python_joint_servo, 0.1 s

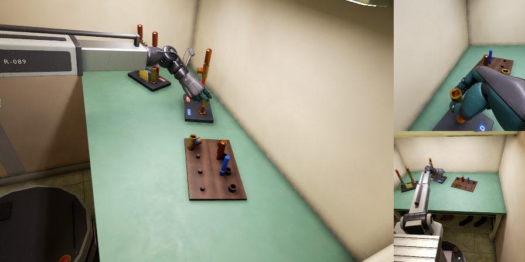R joints -10 83 195 -50 -57 133, 866 19 120, 70 6 -71, 4 -100 -4, 20, tips 16 26 122, 24 60 122, 6 62 122, -8 28 64, -17 31 56. Torso joints 634. Base. Camera 422 -683 605, 40 66 -64, 90 -41 15
arm.servo_j([-0.175, 1.455, 0.195, -0.881, -0.991, 2.322])
arm.gripper.move(0.020)
arm.move_thumb(0.016, 0.026, 0.122)
arm.move_index(0.024, 0.060, 0.122)
arm.move_middle(0.006, 0.062, 0.122)
arm.move_ring(-0.008, 0.028, 0.064)
arm.move_little(-0.017, 0.031, 0.056)
torso.move(0.634)
base.move(0.000, 0.000, 0.000)

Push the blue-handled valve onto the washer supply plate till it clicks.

arm.servo_j([-0.184, 1.447, 0.195, -0.880, -0.990, 2.339])
arm.gripper.move(0.005)
arm.move_thumb(0.019, 0.046, 0.116)
arm.move_index(0.022, 0.053, 0.120)
arm.move_middle(0.005, 0.053, 0.119)
arm.move_ring(-0.008, 0.029, 0.064)
arm.move_little(-0.016, 0.031, 0.058)
